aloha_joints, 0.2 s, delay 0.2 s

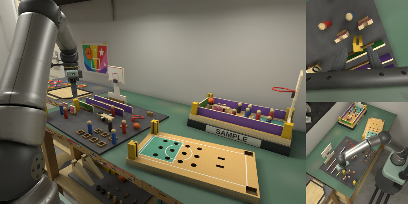R joints -40 34 11 78 -7 69 -102, 441 433 952, 0 -1 -100, 44 90 -1, 42. Torso joints 427. Base. Camera -36 -403 1221, 76 56 -33, 60 -80 1
[-0.696, 0.597, 0.199, 1.358, -0.120, 1.205, -1.780, 0.38, 0.427, 0.000, 0.000, 0.000]

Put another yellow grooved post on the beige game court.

[-0.695, 0.600, 0.202, 1.366, -0.124, 1.187, -1.777, 0.38, 0.427, 0.000, 0.000, 0.000]
